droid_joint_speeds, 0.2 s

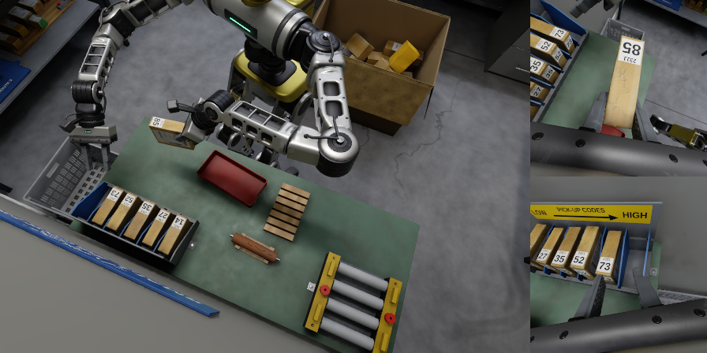R joints 62 34 -63 82 -116 49 1, 625 -101 163, 56 47 -68, 64 -77 0, 41. L joints 97 46 -98 127 -103 49 25, 400 32 226, 29 -54 -79, -88 -48 0, 32. Torso joints 440. Base. Camera 608 490 987, -32 -23 -92, -66 75 4

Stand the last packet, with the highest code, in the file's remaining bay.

[0.00, 0.00, 0.00, 0.00, 0.00, 0.00, 0.00, 0.63, -0.10, 0.25, 0.00, 0.01, 0.65, -0.16, -1.25, 0.75, 0.000, 0.000, 0.000, 0.00]
